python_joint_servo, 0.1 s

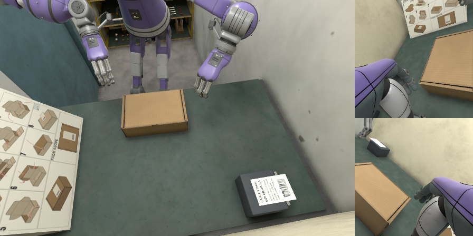R joints 130 35 -105 129 43 -61 83, 473 16 1037, 22 12 -97, 85 47 25, 96, tips 16 -11 123, 21 104 125, 4 104 125, -13 105 121. L joints 56 66 -6 99 83 -83 -17, 494 379 1037, 0 0 -100, -85 52 0, 44, tips 16 -17 124, 21 -76 125, 4 -76 126, -12 -77 121. Torso joints 436. Base. Camera 953 361 1557, -52 -10 -85, -14 99 -3
right.servo_j([2.270, 0.615, -1.837, 2.248, 0.748, -1.065, 1.443])
right.gripper.move(0.096)
right.move_thumb(0.016, -0.011, 0.123)
right.move_index(0.021, 0.104, 0.125)
right.move_middle(0.004, 0.104, 0.125)
right.move_ring(-0.013, 0.105, 0.121)
left.servo_j([0.983, 1.147, -0.105, 1.728, 1.448, -1.452, -0.295])
left.gripper.move(0.044)
left.move_thumb(0.016, -0.017, 0.124)
left.move_index(0.021, -0.076, 0.125)
left.move_middle(0.004, -0.076, 0.126)
left.move_ring(-0.012, -0.077, 0.121)
torso.move(0.436)
base.move(0.000, 0.000, 0.000)

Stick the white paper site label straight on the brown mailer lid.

right.servo_j([2.270, 0.613, -1.837, 2.248, 0.748, -1.066, 1.444])
right.move_thumb(0.016, -0.011, 0.124)
right.move_index(0.021, 0.103, 0.125)
left.servo_j([0.980, 1.148, -0.103, 1.727, 1.450, -1.450, -0.297])
base.move(0.002, 0.017, -0.029)
